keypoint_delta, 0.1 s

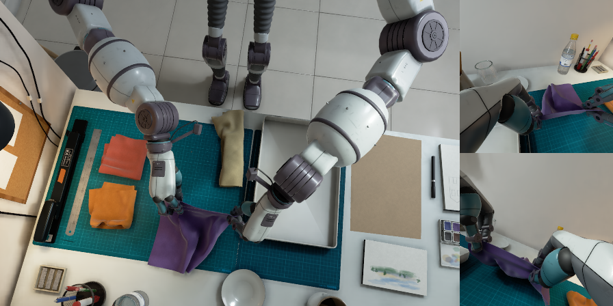R -139 940 132, 16 88 -44, -15 -42 -90, 0, tips 24 47 155, 30 65 156, 6 60 154. L 21 937 102, -47 85 23, 10 -21 97, 0, tips 21 -49 154, 31 -64 155, 6 -62 155. Base. Camera 1038, 1 96 29, 100 -1 0

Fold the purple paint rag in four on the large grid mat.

R491498499498502502498502502t497506498i499494498m500499500 L503500499501500500501500500t502483495i499514495m500506498 B500500500
